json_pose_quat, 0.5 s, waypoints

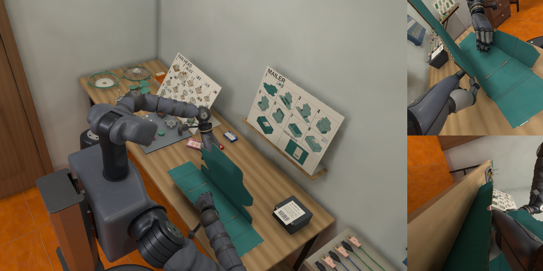R 439 -11 18, 65 9 -76, -4 100 8, 43, tips 14 19 124, 21 76 126, 4 76 125, -12 77 122, -28 79 109. L 561 203 75, 1 12 -99, 5 99 12, 0, tips 39 -83 86, 32 -146 94, 5 -40 64, -10 -38 58, -22 -37 55. Base. Camera -190 -647 1211, 49 57 -66, 81 -58 9
{"right": {"position": [0.439, -0.011, 0.018], "rotation": [0.345, -0.006, 0.937, 0.044], "gripper": 0.043, "thumb": [0.014, 0.019, 0.124], "index": [0.021, 0.076, 0.126], "middle": [0.004, 0.076, 0.125], "ring": [-0.012, 0.077, 0.122], "little": [-0.028, 0.079, 0.109]}, "left": {"position": [0.561, 0.203, 0.075], "rotation": [0.001, 0.026, 0.998, 0.059], "gripper": 0.000, "thumb": [0.039, -0.083, 0.086], "index": [0.032, -0.146, 0.094], "middle": [0.005, -0.040, 0.064], "ring": [-0.010, -0.038, 0.058], "little": [-0.022, -0.037, 0.055]}, "base": [0.000, 0.000, 0.000]}

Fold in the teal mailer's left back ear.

{"right": {"position": [0.440, -0.014, -0.004], "rotation": [0.325, -0.006, 0.944, 0.051], "gripper": 0.042, "thumb": [0.024, 0.020, 0.124], "ring": [-0.012, 0.076, 0.122], "little": [-0.028, 0.078, 0.109]}, "left": {"position": [0.605, 0.266, 0.037], "rotation": [-0.006, -0.080, 0.993, 0.087], "thumb": [0.038, -0.083, 0.086], "index": [0.027, -0.144, 0.095], "ring": [-0.010, -0.038, 0.059], "little": [-0.022, -0.038, 0.055]}}
